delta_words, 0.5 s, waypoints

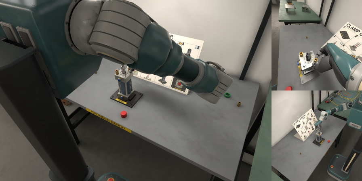R -62 582 802, -41 90 -13, -27 1 96, 8, tips 14 31 124, 16 63 125, 7 44 66, -10 41 59, -22 41 53. Base. Camera 771, -4 67 74, 100 6 0

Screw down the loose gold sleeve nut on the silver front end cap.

R left 1 up 2 away 3 ccw 53 tipleft 1 open 1t500500501i500501501m499499505r500500505l501499505 B500500500
